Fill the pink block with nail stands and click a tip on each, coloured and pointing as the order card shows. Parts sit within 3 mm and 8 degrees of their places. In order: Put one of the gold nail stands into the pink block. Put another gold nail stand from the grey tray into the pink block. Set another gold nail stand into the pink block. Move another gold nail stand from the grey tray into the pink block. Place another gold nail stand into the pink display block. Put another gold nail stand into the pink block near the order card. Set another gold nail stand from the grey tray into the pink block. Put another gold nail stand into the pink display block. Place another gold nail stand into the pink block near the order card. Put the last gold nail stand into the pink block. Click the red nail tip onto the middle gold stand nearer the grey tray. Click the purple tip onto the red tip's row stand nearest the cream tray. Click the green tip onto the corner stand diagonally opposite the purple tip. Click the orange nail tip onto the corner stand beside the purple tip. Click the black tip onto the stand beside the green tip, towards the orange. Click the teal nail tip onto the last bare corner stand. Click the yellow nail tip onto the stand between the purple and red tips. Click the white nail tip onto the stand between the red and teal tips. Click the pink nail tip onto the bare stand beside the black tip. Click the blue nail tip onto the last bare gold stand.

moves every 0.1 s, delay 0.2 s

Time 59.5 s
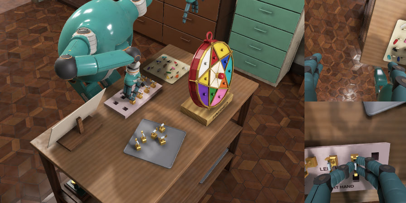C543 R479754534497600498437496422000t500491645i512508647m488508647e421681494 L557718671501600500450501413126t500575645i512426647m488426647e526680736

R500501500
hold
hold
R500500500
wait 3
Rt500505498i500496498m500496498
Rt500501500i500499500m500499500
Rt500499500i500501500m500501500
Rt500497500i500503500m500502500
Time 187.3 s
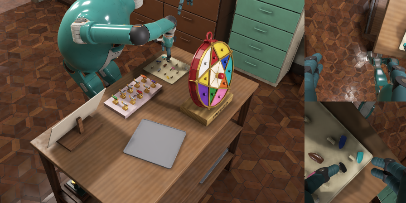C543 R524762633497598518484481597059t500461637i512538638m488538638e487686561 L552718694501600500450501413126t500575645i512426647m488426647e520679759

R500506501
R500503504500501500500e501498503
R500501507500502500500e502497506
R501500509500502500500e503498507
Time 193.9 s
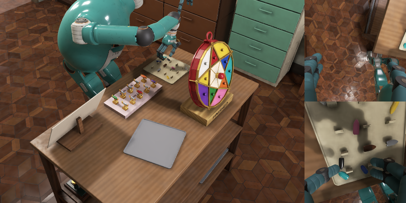C543 R524762627489598486437482424042t500469631i512529632m488528632e493692571 L552718695501600500450501413126t500575645i512426647m488426647e520679759

R501501502502465499500t500503499i500488499m500488499
R501501502502463499500t500502500i500495500m500495500
R501502502502462499500t500503501i500495500m500495500
R501502501503462500500t500507500i500497500m500497500
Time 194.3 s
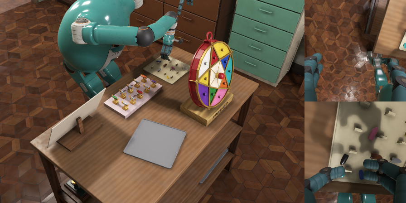C543 R525762628497599485485485402028t500474629i512519631m488519631e493693570 L552718694501600500450500413126t500575645i512426647m488426647e520679759

R501501501503462500500t500505500
R501501501502462500500t500505500i500498500
R501501501502463501500t500504500
R501501502502463501500t500501499i500499499m500498499e498501494
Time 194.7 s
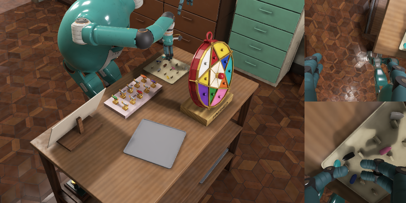C543 R525763628504599490541489409019t500480630i512516630m488516631e492694567 L552718694501600500450500413126t500575645i512426647m488426647e520679759

R502501501502462501500t500507496i500493497m500493497
R502501501502462502500t500502499i500498499m500498499
R501501501501462502500t500507497i500495498m500496498
R501502501501462502500t500499502i500503502m500504502
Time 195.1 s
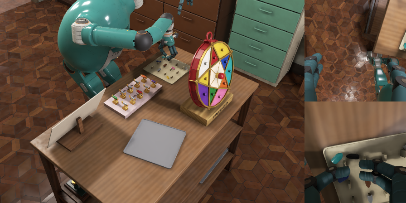C543 R526763629506600495580492440010t500485627i512512629m488512629e491696564 L552718695501600500450501413126t500575645i512426647m488426647e520680759

R502502501501462502500t500498502
R502502502500462502500
R502501502500462502500
R502501502500462502500
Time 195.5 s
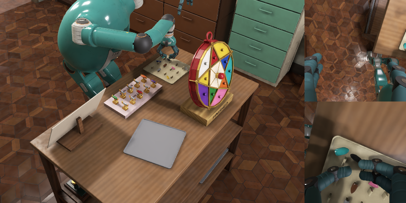C543 R527764630504600500600496500014t500484629i512515631m488515631e491698563 L552718694501600500450501413126t500575645i512426647m488426647e520680759

R501501502499464502500
R501502502499467502500
R503502502499475502500e502499506
R503502503499483501500
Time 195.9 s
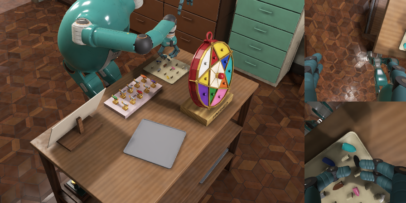C543 R527765630501600500589499545015t500484629i512515631m488516631e491700564 L552718695501600500450501413126t500575645i512426647m488426647e520680759

hold
R500501501500498500500
hold
hold
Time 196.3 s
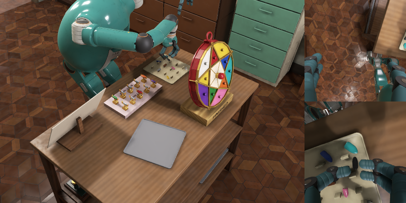C543 R528765631500600500581500559015t500484629i512515631m488516631e492699566 L552718694501600500450501413126t500575645i512426647m488426647e520679759

R500505500t500499500i500501500
R500510500500501500500
R500511500i500501500
R500508500
R500505500
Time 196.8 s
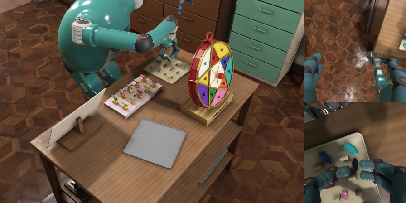C543 R528768631500600500581500558016t500483629i512516631m488516631e492701566 L552718694501600500450501413126t500575645i512426647m488426647e520679759

R500503500
hold
hold
Rt500504500i500496500m500496500
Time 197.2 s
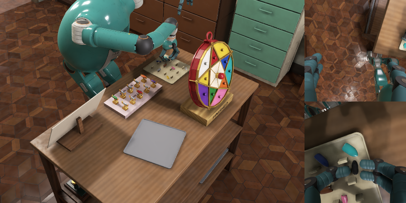C543 R528770631500600500581500558016t500483629i512516630m488516631e492702566 L552718694501600500450501413126t500575645i512426647m488426647e520679759

Rt500505500m500495500
Ri500496501m500495500
Rt500504501i500496501m500495500
Ri500495500m500495500
Rt500498500i500495500m500500499
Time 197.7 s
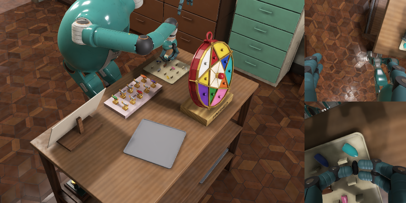C543 R528770631500600500581500558007t500487629i512511631m488511631e492702566 L552718695501600500450501413126t500575645i512426647m488426647e520679759

Rt500501498i500499498m500498498
Rt500503497i500498498m500497498
R500501500
R500501500t500504498
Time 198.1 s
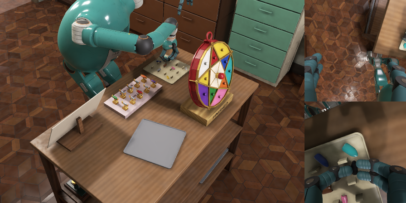C543 R528770631500600500581500558006t500487629i512510631m488510630e492702566 L552718695501600500450501413126t500575645i512426647m488426647e520679759

hold
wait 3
R500498500
R500496500500501500500
R500493499500503500500
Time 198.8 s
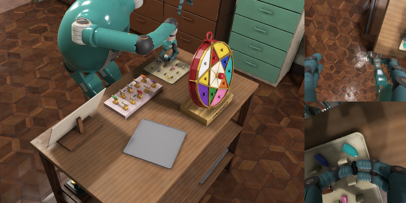C543 R528770631500600500581500558006t500487630i512510631m488510631e492702566 L552718694501600500450501413126t500575645i512426647m488426647e520679759

R498491497500507500500
R494488492500515500500
R489484484500522500500
R483481474500529500500
